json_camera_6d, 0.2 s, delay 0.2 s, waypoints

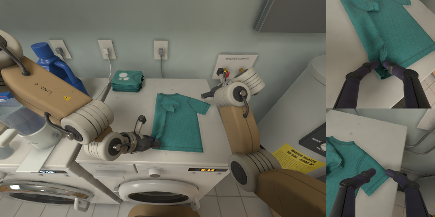R 217 -59 620, -14 8 99, 98 -16 15, 20, tips 0 -19 146, 0 18 146. L -37 125 519, 43 17 89, 85 24 -46, 6, tips 0 12 146, 0 -10 146. Base. Head 3 46. Camera 478, 0 -69 -72
{"right": {"position": [0.217, -0.059, 0.620], "rotation": [-0.168, -0.984, 0.055, 0.975, -0.158, 0.155], "gripper": 0.020, "thumb": [0.000, -0.019, 0.146], "index": [0.000, 0.018, 0.146]}, "left": {"position": [-0.037, 0.125, 0.519], "rotation": [0.294, -0.955, 0.036, 0.853, 0.245, -0.462], "gripper": 0.006, "thumb": [0.000, 0.012, 0.146], "index": [0.000, -0.010, 0.146]}, "base": [0.000, 0.000, 0.000], "head": [0.051, 0.799]}

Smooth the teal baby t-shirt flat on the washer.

{"right": {"position": [0.218, -0.059, 0.620], "rotation": [-0.168, -0.984, 0.055, 0.975, -0.158, 0.156], "gripper": 0.019, "thumb": [0.000, -0.020, 0.147], "index": [0.000, 0.018, 0.146]}, "left": {"position": [-0.031, 0.129, 0.518], "rotation": [0.322, -0.946, 0.030, 0.858, 0.278, -0.432], "gripper": 0.027, "thumb": [0.000, 0.021, 0.146], "index": [0.000, -0.023, 0.147]}, "base": [0.000, -0.001, 0.000], "head": [0.048, 0.799]}
